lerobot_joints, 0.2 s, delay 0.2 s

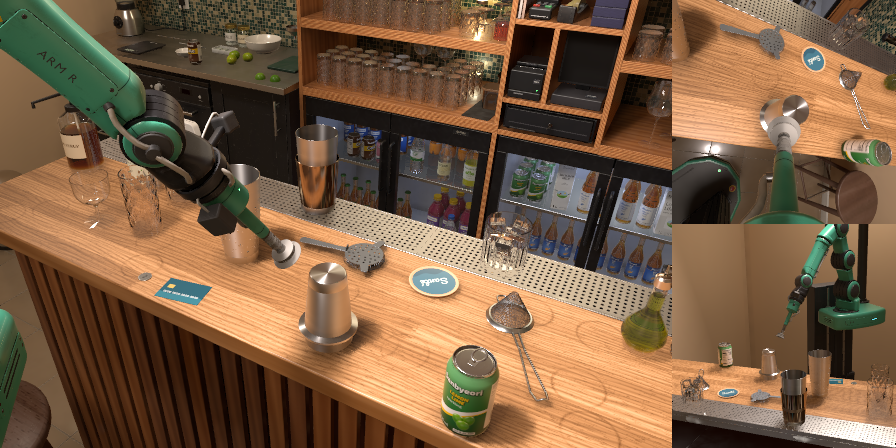R joints 73 11 -7 138 22 3 113, 202 -434 174, 19 -54 -82, -49 -78 39, 40. Torso joints 975. Camera -454 -335 631, 82 -21 -52, -25 -97 0
{"j1.pos": 72.5, "j2.pos": 11.4, "j3.pos": -7.3, "j4.pos": 137.9, "j5.pos": 21.7, "j6.pos": 3.4, "j7.pos": 112.7, "grip.pos": 100, "t1.pos": 975.5}

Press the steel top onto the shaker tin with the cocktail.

{"j1.pos": 72.4, "j2.pos": 13.2, "j3.pos": -9.6, "j4.pos": 138.3, "j5.pos": 0.8, "j6.pos": 3.6, "j7.pos": 134.6, "grip.pos": 100, "t1.pos": 975.5}
